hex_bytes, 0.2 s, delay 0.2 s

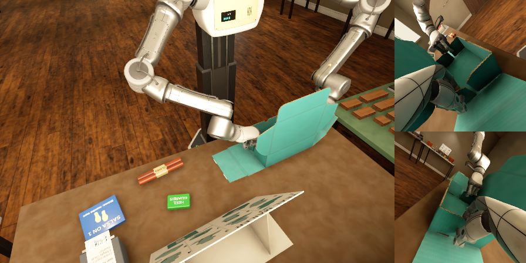R 182 753 666, 24 97 9, 94 -25 22, 0, tips 18 42 122, 20 57 124, 7 48 68, -11 47 60. L 428 751 724, 6 98 -17, 93 0 37, 0, tips 19 -45 122, 20 -59 122, 7 -48 68, -11 -46 60. Base. Camera 1595, -5 70 71, 100 8 0

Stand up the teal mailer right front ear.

7F77F5836800800800FFF8007F07FF8008008008008008008008008008048007FC800800800FFF800800800800800800800800800800800800800800800
